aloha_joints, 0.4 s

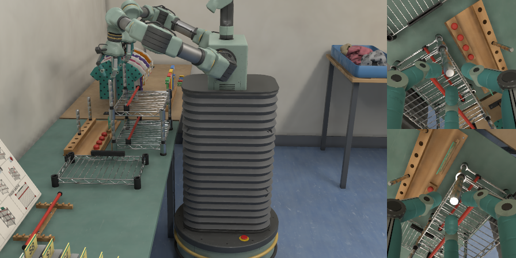R joints 113 24 -88 93 -119 119 31, 518 -85 361, 18 0 -98, -98 0 -18, 29, tips 0 -23 146, 20 11 147, -20 11 147. L joints 123 42 -103 98 -109 109 18, 519 234 362, 18 0 -98, 98 -1 18, 29, tips 0 23 146, 19 -11 146, -20 -11 146. Torso joints 276. Base. Camera 84 2162 850, 4 -94 -35, -100 -4 0
[2.150, 0.737, -1.800, 1.707, -1.895, 1.908, 0.316, 0.20, 0.000, 0.023, 0.146, 0.019, -0.011, 0.146, -0.020, -0.011, 0.146, 1.972, 0.413, -1.530, 1.630, -2.073, 2.079, 0.533, 0.21, 0.000, -0.023, 0.146, 0.020, 0.011, 0.147, -0.020, 0.011, 0.147, 0.276, 0.000, 0.000, 0.000]

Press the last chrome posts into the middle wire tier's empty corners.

[2.060, 0.587, -1.792, 1.517, -1.911, 1.844, 0.309, 0.21, 0.000, 0.023, 0.146, 0.019, -0.011, 0.147, -0.019, -0.011, 0.146, 1.939, 0.381, -1.581, 1.449, -2.092, 2.020, 0.411, 0.21, 0.000, -0.023, 0.146, 0.020, 0.011, 0.146, -0.019, 0.011, 0.147, 0.276, 0.000, 0.000, 0.000]
